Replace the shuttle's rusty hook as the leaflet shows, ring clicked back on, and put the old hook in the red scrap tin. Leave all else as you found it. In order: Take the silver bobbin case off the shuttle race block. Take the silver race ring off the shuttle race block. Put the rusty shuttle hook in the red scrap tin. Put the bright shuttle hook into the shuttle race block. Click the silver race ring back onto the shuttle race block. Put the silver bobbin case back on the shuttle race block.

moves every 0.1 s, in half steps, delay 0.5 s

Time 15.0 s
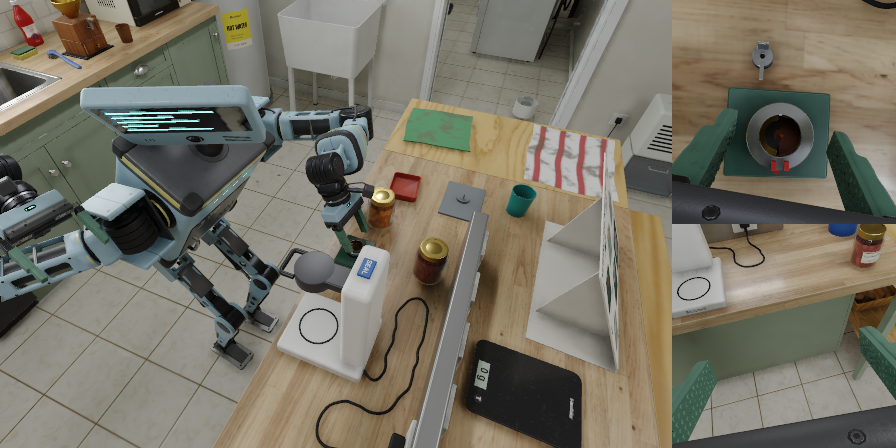C547 R379644358570554453452487413110e302678364 L512694415537590479449501414070e512660499

L500522500
L499516502
L499512502
L500506500
hold
L500500500500500500460
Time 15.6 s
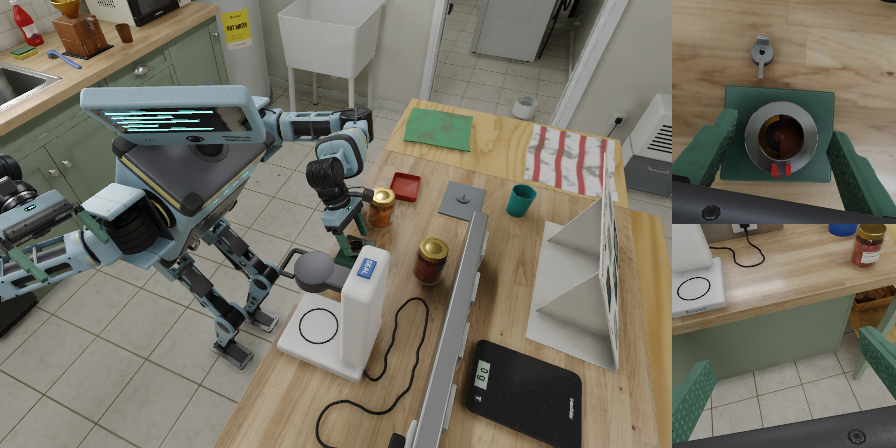C547 R379644358570554453452487413110e302678364 L512697415537590479449501414070e512662500

L500500500500500500460
L500500500500500500460
L500500500500500500490
L500498500500500500490
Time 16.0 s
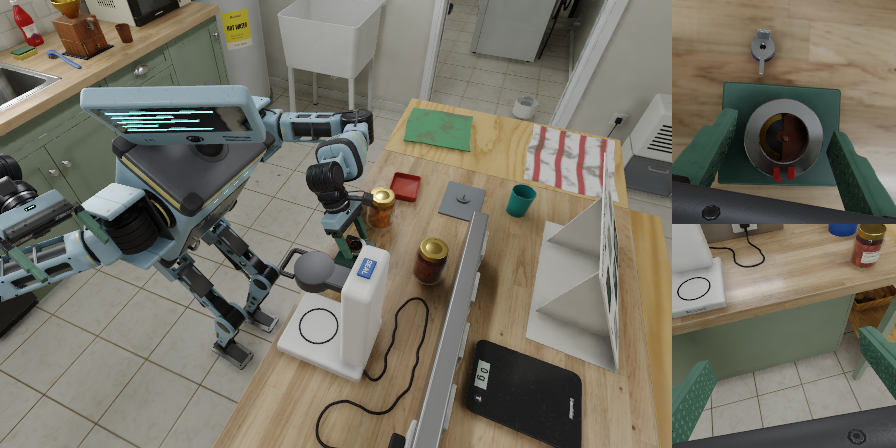C547 R379644358570554453452487413110e302678364 L512700415537590479449501414070e513664500

L500494500500500500490
L500488500
L500484500
L500482500
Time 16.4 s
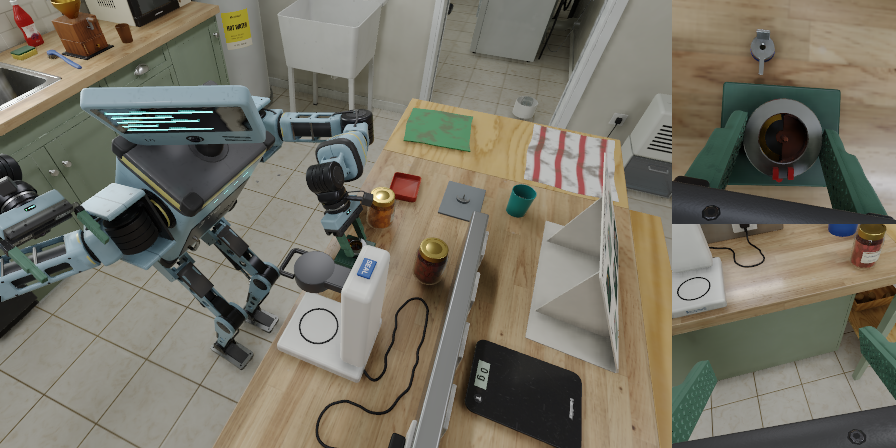C547 R379644358570554453452487413110e302678364 L512700415537590479449501414056e513664500

L500478500
L500476500
L500482500
L500492500
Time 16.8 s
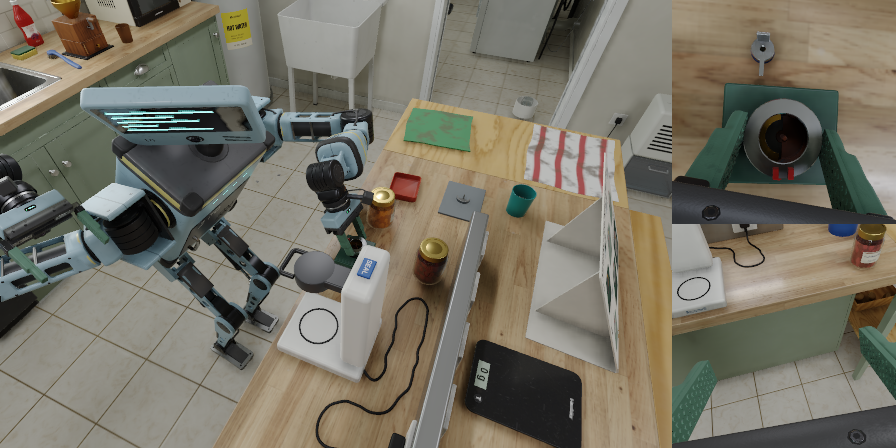C547 R379644358570554453452487413110e302678364 L512699415537590479449501414055e512663500

hold
hold
L511494486
L524488468
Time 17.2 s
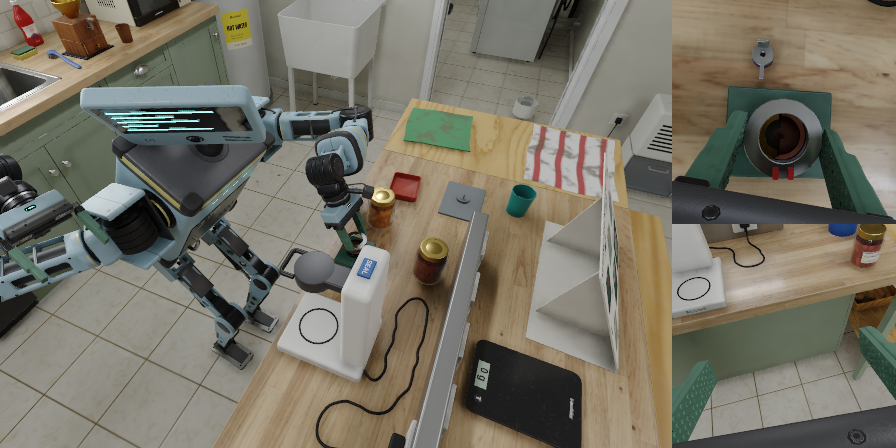C547 R379644358570554453452487413110e302678364 L512694415537590479449501414055e512661499

L539490446498502499500
L550496432
L557502425500502500500
L558510424
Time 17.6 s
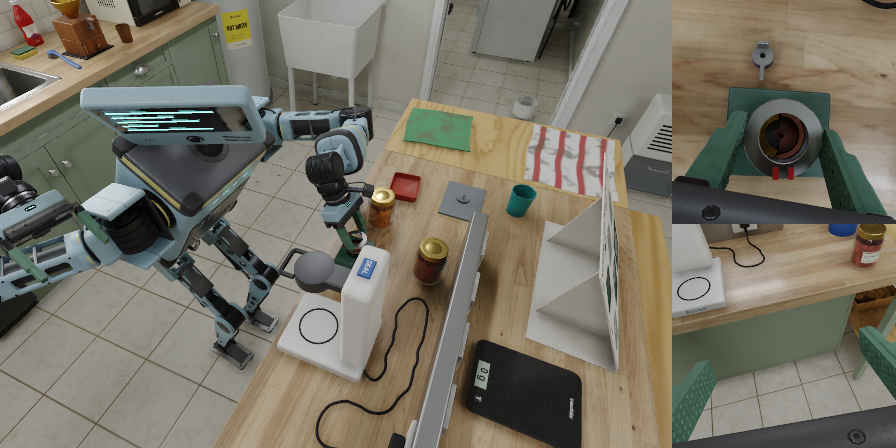C547 R379644358570554453452487413110e302678364 L512693415537590479449501414055e512660499

L550534435500502497500
L537558452
L521568473
L509566492
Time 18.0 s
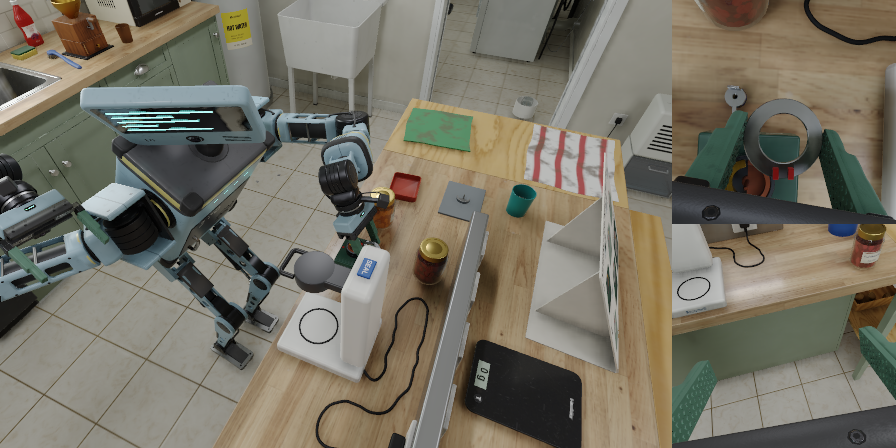C547 R379644358570554453452487413110e302678364 L522692403537590478448500414055e509660491

L501554498
L500540500
L500528500
L500518500499500502514
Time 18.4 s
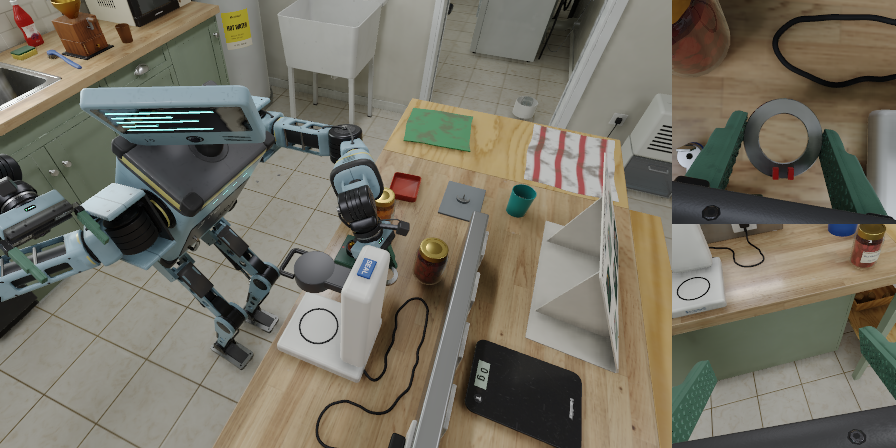C547 R379644358570554453452487413110e302678364 L531700390537590479448501415055e504663478

L499510502
hold
hold
hold
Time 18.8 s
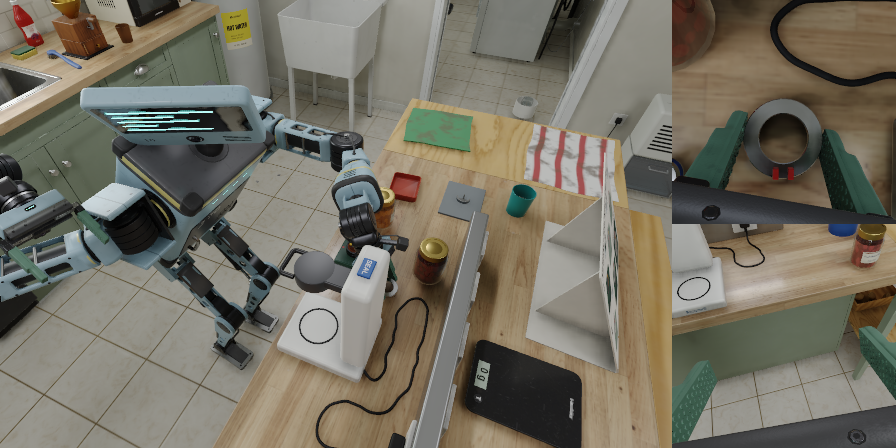C547 R379644358570554453452487413110e302678364 L532711390537590478447501415055e505669478

hold
L500478503
L500450503
L499418502500502500500
L491406508500504500461
L473418532500512500500
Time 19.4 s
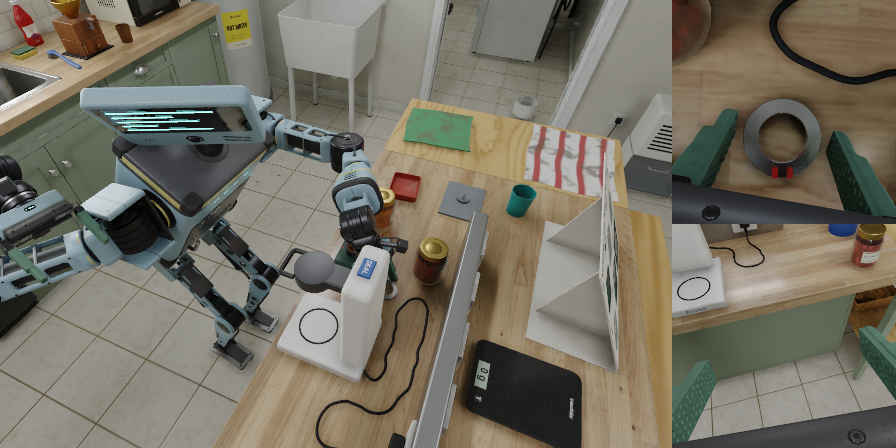C547 R379644358570554453452487413110e302678364 L532712390537590477447500415069e505671479

L453442557500524500500
L444466576500530500500
L438482581500530500500e530492589
L444494573502528501500
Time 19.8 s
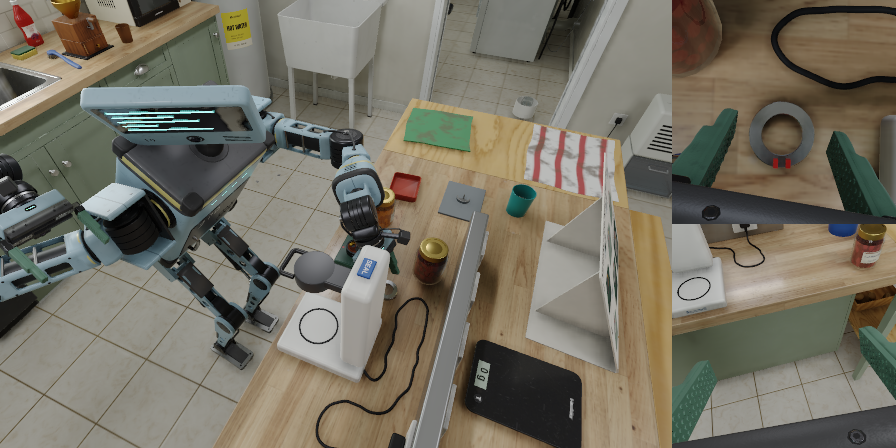C547 R379644358570554453452487413110e302678364 L532703390537590477447500415069e504666478

L454500560502524501500
L467508540502516501500
L479516524502510501500
L491514511
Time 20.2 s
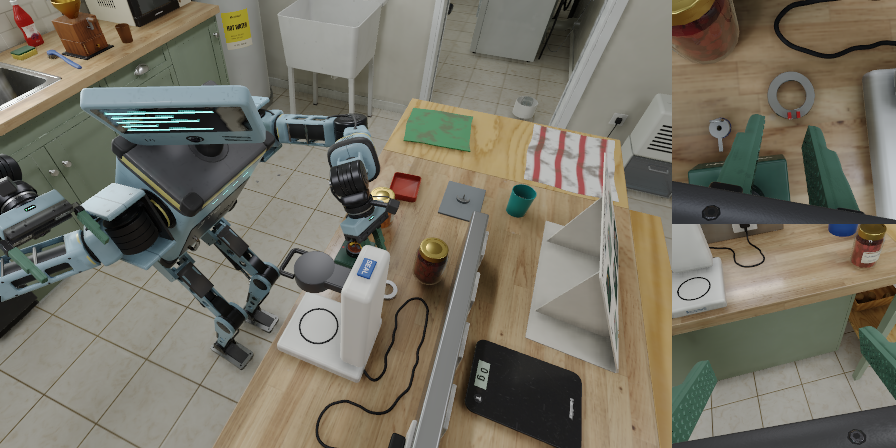C547 R379644358570554453452487413110e302678364 L523689401533590472435500424030e509660490

hold
hold
L498500499
hold
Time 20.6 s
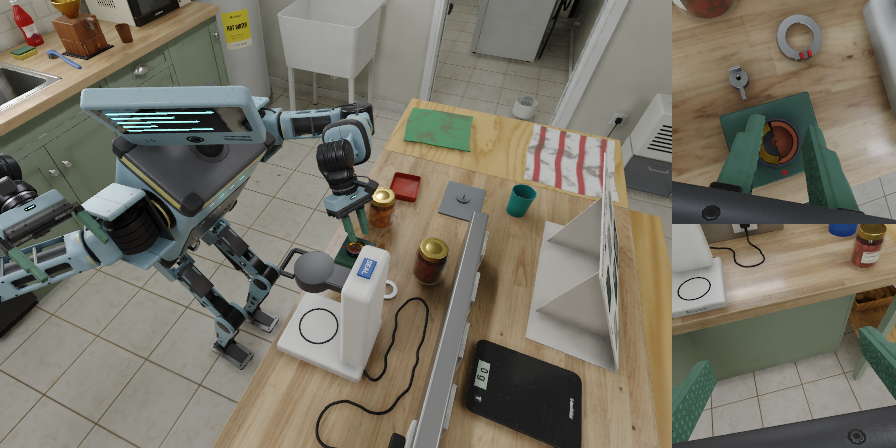C547 R379644358570554453452487413110e302678364 L513688414528590467423501437030e513660504

hold
L500516500
L500534500500500500485
L500536500
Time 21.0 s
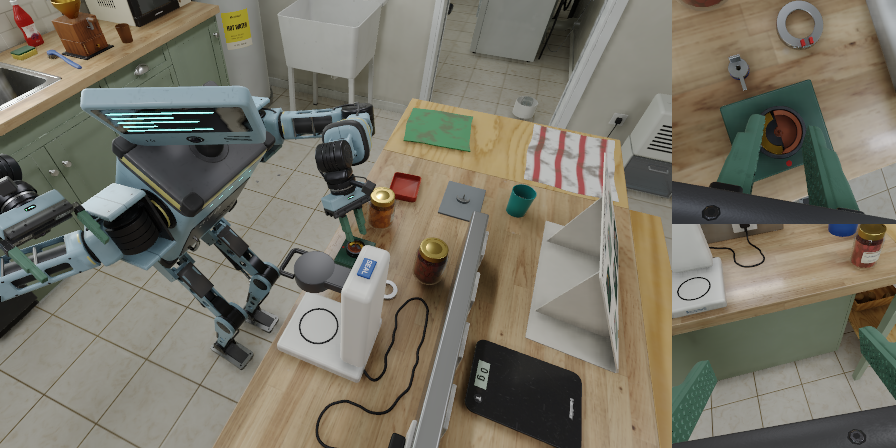C547 R379644358570554453452487413110e302678364 L512690415527590466421501438030e513661506

L500530500
L500520500
L500514500
hold
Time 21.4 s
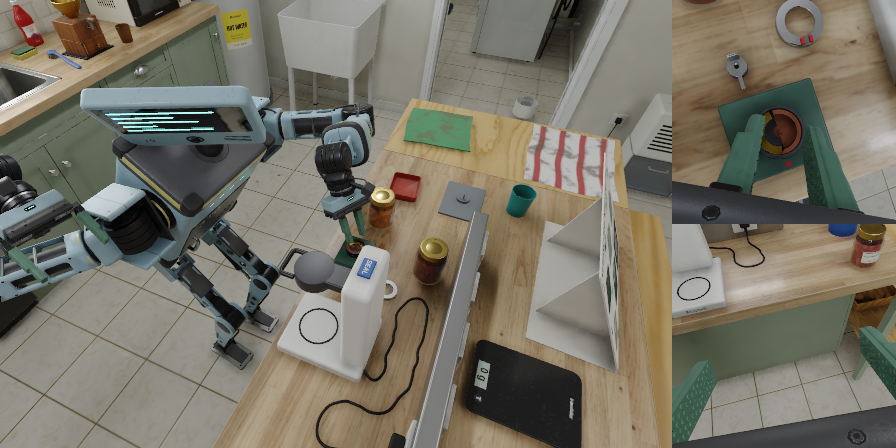C547 R379644358570554453452487413110e302678364 L512692415527590467421501438030e513662506

hold
L500500500500500500485
hold
hold
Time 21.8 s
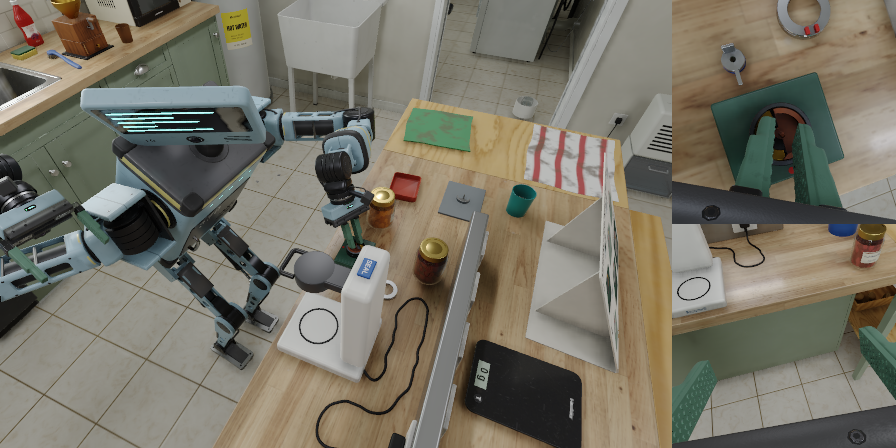C547 R379644358570554453452487413110e302678364 L512698415527590467421501438015e514665506

L500500500
L500498500
L500490500
L500478500
